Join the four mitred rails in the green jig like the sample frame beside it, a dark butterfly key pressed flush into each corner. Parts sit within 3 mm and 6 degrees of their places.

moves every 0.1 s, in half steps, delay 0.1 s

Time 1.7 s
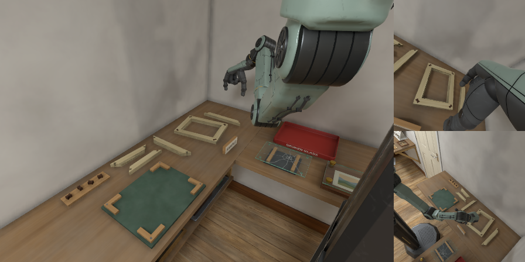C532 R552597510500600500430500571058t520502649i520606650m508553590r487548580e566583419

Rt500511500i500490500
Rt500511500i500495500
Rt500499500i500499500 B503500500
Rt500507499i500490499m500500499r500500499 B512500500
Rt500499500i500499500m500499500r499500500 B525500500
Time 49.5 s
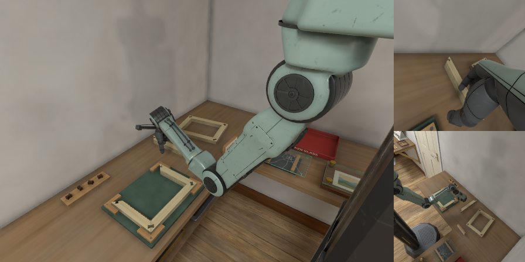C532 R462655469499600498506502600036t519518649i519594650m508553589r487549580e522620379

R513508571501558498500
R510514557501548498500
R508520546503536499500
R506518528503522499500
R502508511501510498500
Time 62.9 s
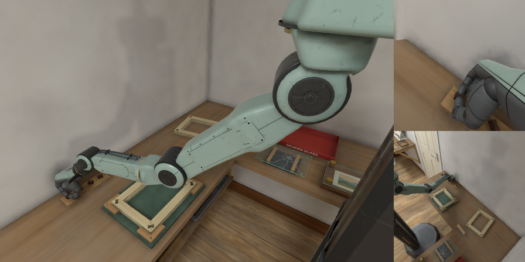C532 R371673400487598488410493542000t522541629i525568631m508552590r487548580e487603369

R501490498t500504498i500497498r500500496
R500480500m500500496r500500496
R500468500m500500496r500500497
R500460500m500500496r500500497
R500454500m500500496r500501497
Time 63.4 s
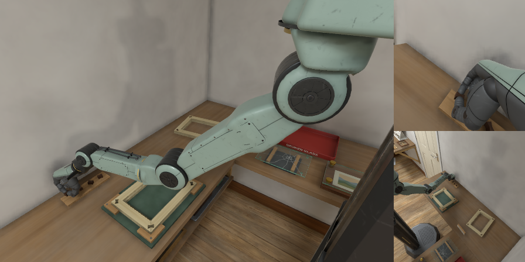C532 R371667400487598489410493542000t522542628i525567630m508552583r487549574e488604369

R500458500t501502500i501498500
R502478501m500501499r500501499
Rr500501501
R500500500i500498499m500501501r500500501
hold
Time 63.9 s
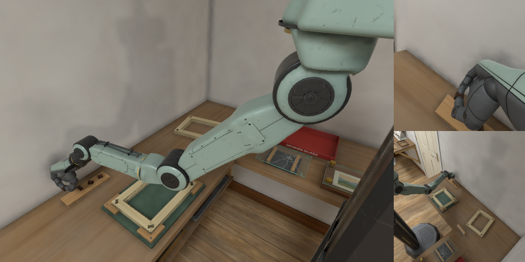C532 R371661400487598489410493542000t522542629i525567631m508553580r487550572e489605369

hold
R527496503499496502500
R558492507498492503500
R584494510498490503500
R599496513497488505500
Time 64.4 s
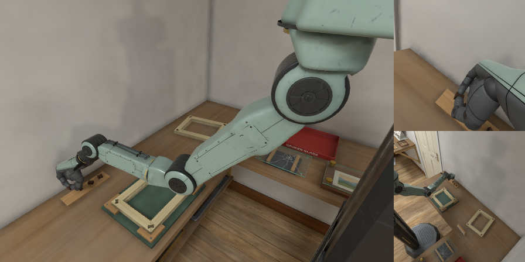C532 R379659401486598487408492539000t522542629i525567631m508553581r487550572e495609368

R611500513497486505500t500503499i500497499
R617502512497484505500
R618502513497484505500t500504498i500496498m500500499r500501499
R620502514497484505500i501496498m500500498r500501498
R620502514495484504500
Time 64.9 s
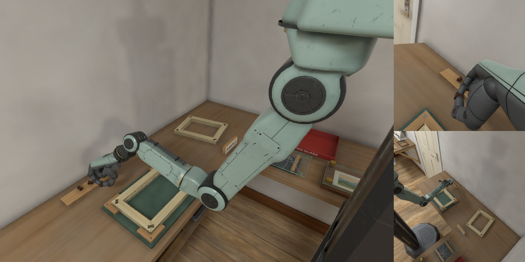C532 R410659404482597484404487526000t522542629i525567631m508553581r487550572e520624366

R618502513495484504500m500500498r500500498
R617502515495484504500
R617502515495484504500
R617502515495484504500
R618502513493484503500
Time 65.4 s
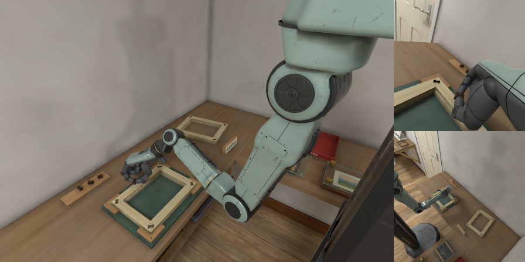C532 R443659408479595478402482513000t522542629i525567631m508553578r487550569e539630360

R618502513493484503500
R617500515495484504500
R617502515493484503500
R617502515494484501500
R613506515494486501500
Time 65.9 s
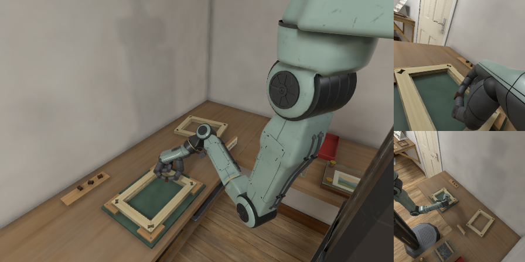C532 R475659411478593470403477500000t522542629i525567631m508553578r487550569e549631356

R607512513494486501500
R584520510494488501500
R557524509497490501500
R528518504
R509508501
